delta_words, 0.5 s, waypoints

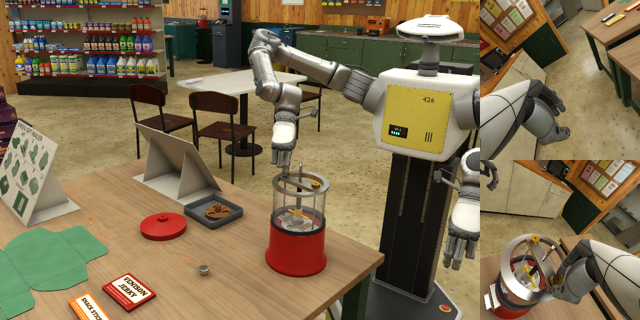R 140 500 1165, 0 100 0, -25 0 -97, 11, tips 15 31 134, 17 69 135, 7 47 80, -11 43 71. L 512 589 833, 0 100 0, 50 0 87, 30, tips 15 -27 134, 25 -73 135, 7 -74 135, -11 -44 71. Base. Camera 794, 0 37 93, 100 0 0

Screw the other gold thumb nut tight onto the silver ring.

R right 0 cw 12 close 11t501519495i502484495m500500493r500500495 L right 1 open 1t500501499i501501500m500500500r500500500 B500500500
